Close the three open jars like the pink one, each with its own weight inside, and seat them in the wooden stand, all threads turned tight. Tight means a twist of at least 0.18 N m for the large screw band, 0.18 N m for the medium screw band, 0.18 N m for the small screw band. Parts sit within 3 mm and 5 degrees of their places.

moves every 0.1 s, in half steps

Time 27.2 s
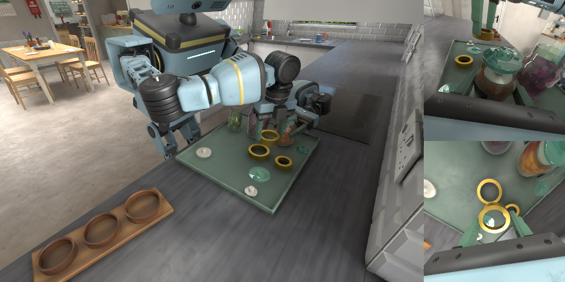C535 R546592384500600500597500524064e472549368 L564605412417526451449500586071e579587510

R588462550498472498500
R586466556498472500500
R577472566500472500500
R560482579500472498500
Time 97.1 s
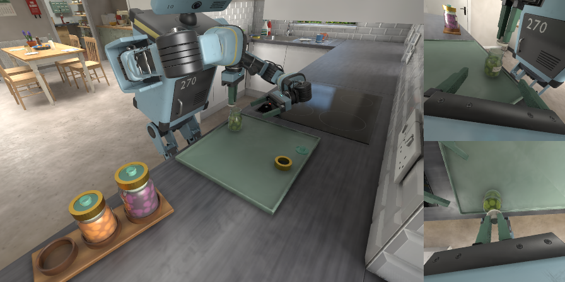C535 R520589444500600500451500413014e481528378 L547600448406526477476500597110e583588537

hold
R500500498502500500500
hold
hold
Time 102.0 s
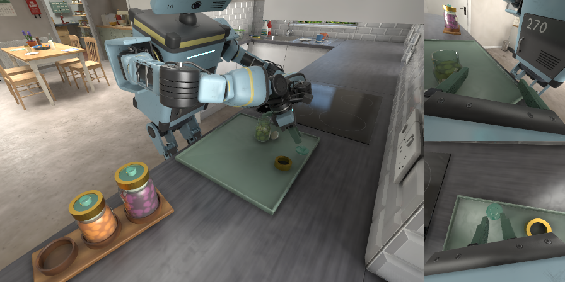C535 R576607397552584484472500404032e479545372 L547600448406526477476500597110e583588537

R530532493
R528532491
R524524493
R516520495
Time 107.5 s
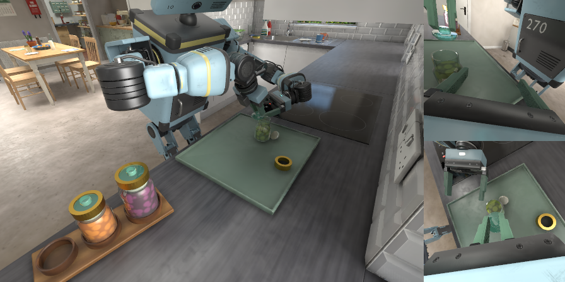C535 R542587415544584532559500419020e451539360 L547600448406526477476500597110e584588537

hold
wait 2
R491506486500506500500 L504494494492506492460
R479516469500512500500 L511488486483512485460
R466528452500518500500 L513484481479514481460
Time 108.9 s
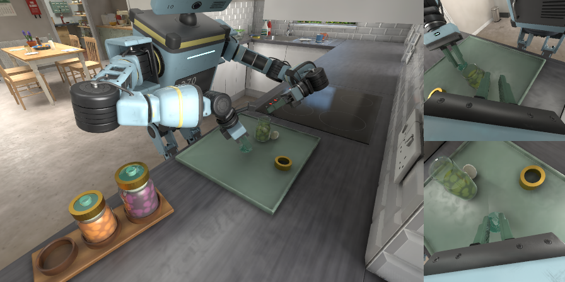C535 R530612398552584515529500404020e434550357 L556596436417554486514544589020e585580519

R500518500 L521502473479516477500
R500510500 L521504473477516477500
L521504473477516479500
R500500500 L521504473477514479500
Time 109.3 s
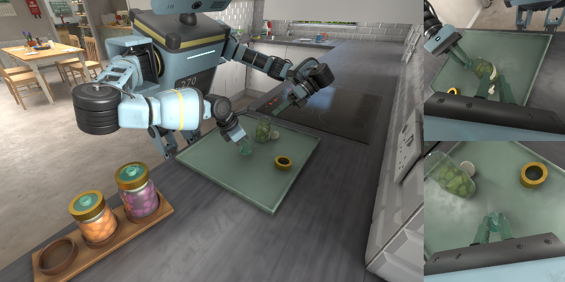C535 R530614398552584516529500404020e434551357 L560597431424563486530554579020e585576513

L521502471477514479500
L521504471477516479500
L521504473477516479500
L519506475479516479500
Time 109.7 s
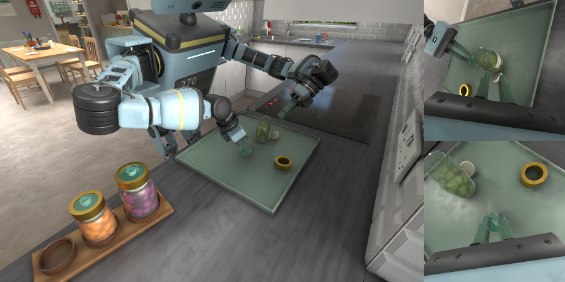C535 R530614398552584515529500404020e434551357 L565598424434573482550561562020e584573509

L517508477479516479500
L513516483477516479500
L508524490477516479500
L504526496479514481500
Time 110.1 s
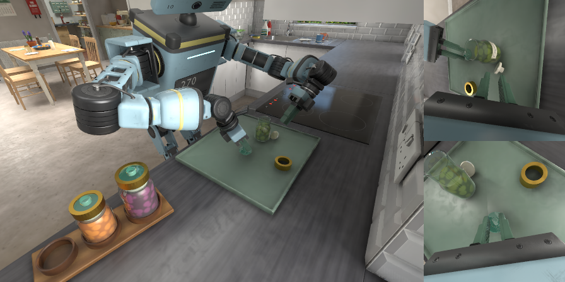C535 R530614398552584516529500404020e434551357 L568602421444579476566560544020e584573508

L502522498483512483500
L502514500490506490500
hold
hold
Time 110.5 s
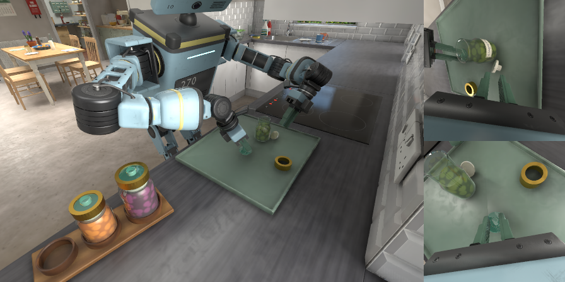C535 R530614398552584516529500404020e434551357 L568604421448581473572559538020e585575511

R500500500500500500518 L494508498500510502500
L488516495500520504500
L486518493498524504500
R500496500 L486518493498524502500
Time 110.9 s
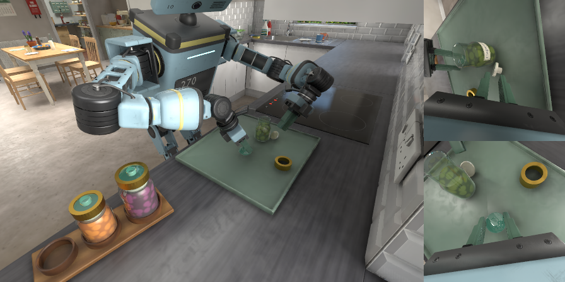C535 R530614398552584515529500404038e434551357 L566607420443580480575561526020e583576507

R500476502 L488516495500518502500
R504456506 L488514497
R519444523500494502500 L490514498500502500500
R534438544500486502500e552462506 L490514498
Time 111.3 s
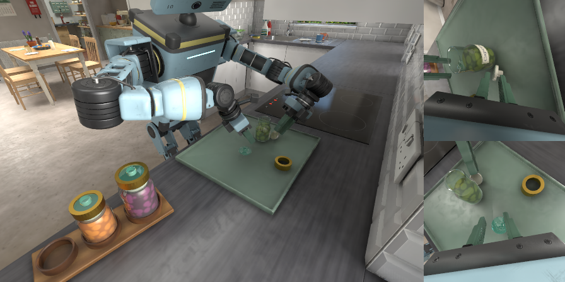C535 R533604402551584517532500405038e436547357 L563611419441579484576561521020e581577503

R545436556500482502500
R551434562500480504500
R551432566498480504500
R551432566498480502500
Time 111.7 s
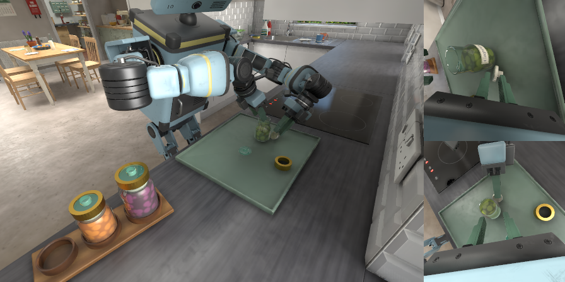C535 R544589415546586523545500411038e452539360 L563611419441579484576561522020e581577503

R549434564500482502500
R547438558500482502500e567464533
R538452546498486502500
R525466533498490502500 L500500500
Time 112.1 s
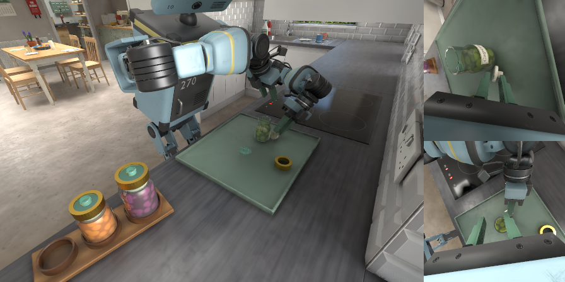C535 R554577427541587527556500417038e467532367 L563611419441579484576561522020e581577503

R511482517
R504494504
hold
hold
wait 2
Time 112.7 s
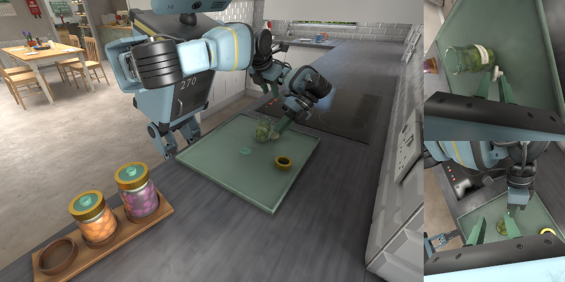C535 R555576428541587528557500418038e469531368 L563611419441579484576561522020e581577503

R500502498
hold
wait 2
L498502500
L498504500
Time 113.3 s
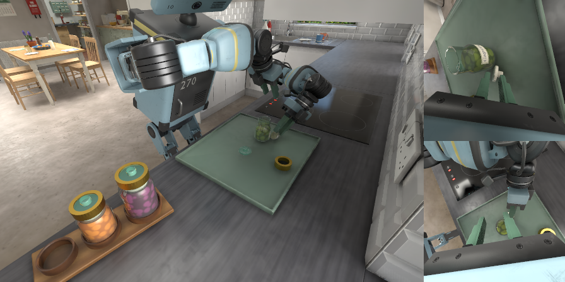C535 R555576428541587528557500418038e469531368 L563611419441579484576561522020e581577503

hold
hold
hold
L500500500500500500493
hold
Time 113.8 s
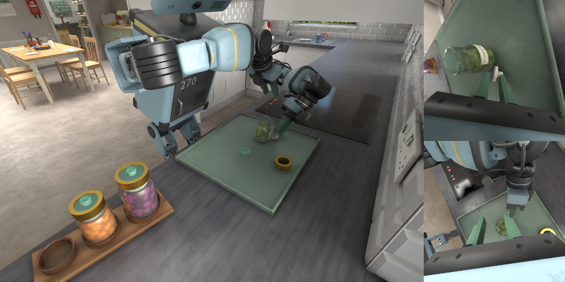C535 R555576428541587528557500418038e469531368 L562612419441579484576561522013e581578503

L500500500500500500495
hold
L500500500500500500497
hold
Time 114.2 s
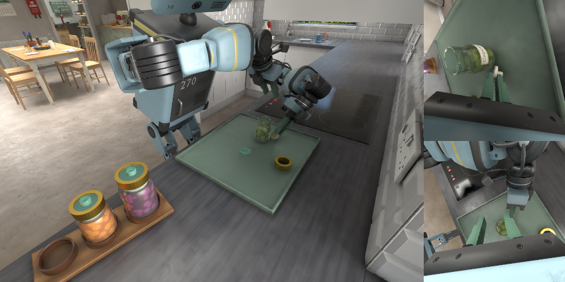C535 R555576428541587528557500418038e469531368 L562612419441579484576561522006e581578503

hold
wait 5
L506492500
L514480505
L518466507498498502500
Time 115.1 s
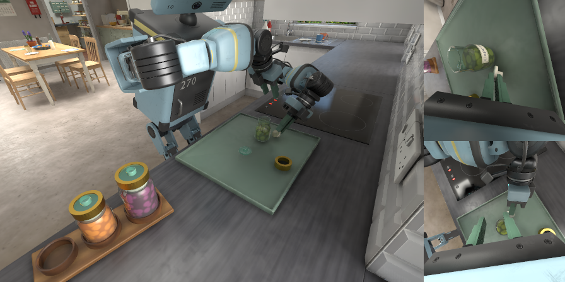C535 R555576428541587528557500418038e469531368 L564610419441579484576561522006e581577504

L514454507496492508500
L506444506493486516500
L498440508491482520500
L493444514489482522500
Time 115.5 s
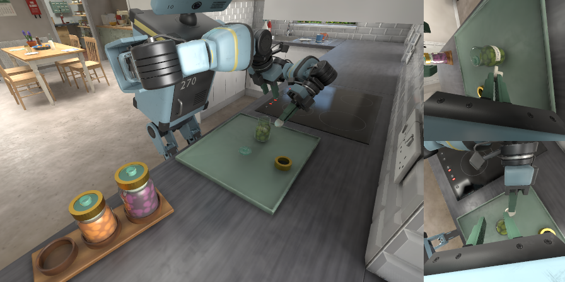C535 R555576428541587528557500418038e469531368 L565597421435571472566571526006e584575509

L491450524489480524500
L488460536489480524500
L486470545489480524500
L486478547491482522500
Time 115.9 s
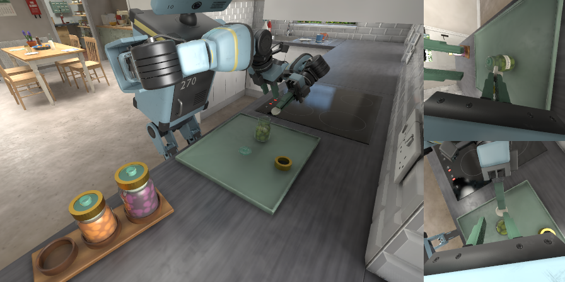C535 R555576428541587528557500418038e469531368 L563589430429556457548583529006e586581523

L488484541493486518500
L493490526511480523500e502504546
R500500498 L498496510542464536500
L500498502566452545500
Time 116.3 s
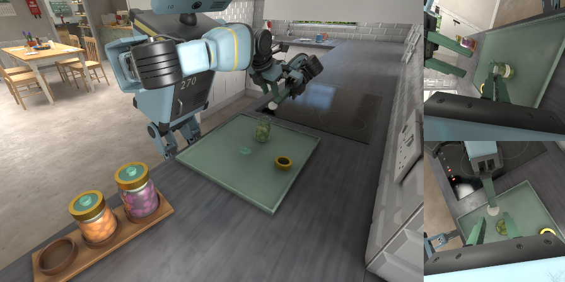C535 R555576428541587528557500418038e469531368 L562587434428550451521582553006e586582534

L500500500574448549500
L500500500574448551500
L500500500572448551500
L500502500572448549500
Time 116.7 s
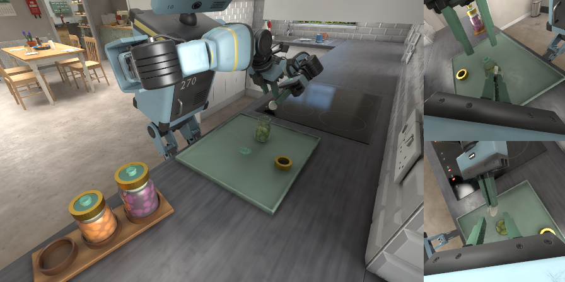C535 R555576428541587528557500418038e469531368 L562587434428550451468539586006e588579535

L500500500574448549500
L500500500574448549500e510472508
L500500500572446549500
L500500500572446549500
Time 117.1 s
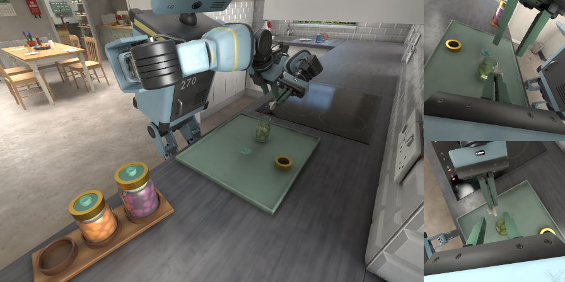C535 R555576428541587528557500418038e469531368 L561587434429550450433473569006e590573537

L500500500574448551500
L502500500574448551500
L502500500574448549500
L500500500572448549500
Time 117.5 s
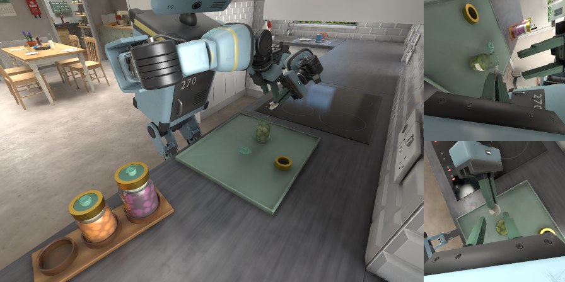C535 R555576428541587528557500418038e469531368 L562587434429550451435427520006e591569537

L500500500572446549500e506470506
L500500502556460541500
L500498500527480519500
hold
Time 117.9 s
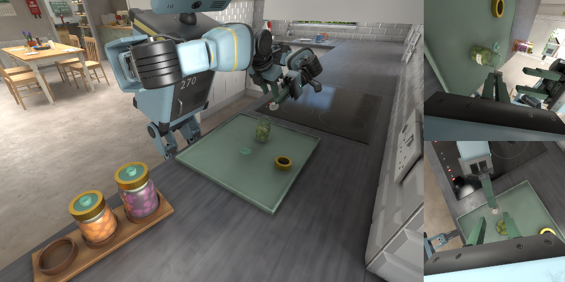C535 R555576428541587528557500418038e469531368 L562587434429550450459413471006e592565538

hold
hold
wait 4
R508518504500500500496
R516536511
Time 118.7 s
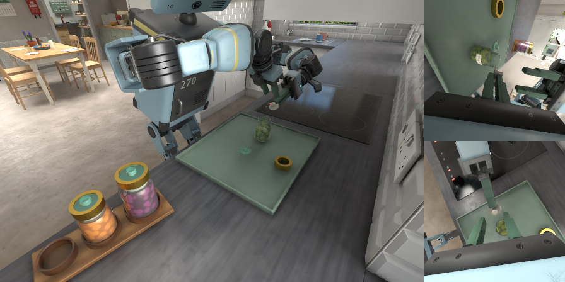C535 R555576428541587528557500418038e470531369 L562587434429550450459413472006e592564538

R517544513
R516538511
R512530509 L500500500
R510522506
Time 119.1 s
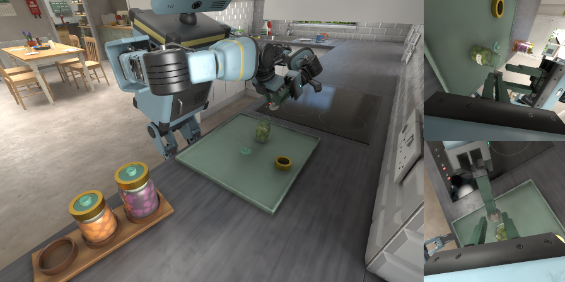C535 R559586431541587528557500418034e473535370 L562587434429550450459413472006e592564538

R506514504
hold
hold
hold
R500500500500500500494
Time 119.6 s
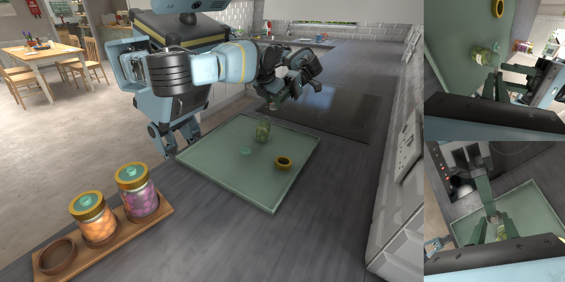C535 R559587431541587528557500418034e474536370 L562587434429550450459413472006e592564538

hold
R500500500500500500494
hold
R500500500500500500494
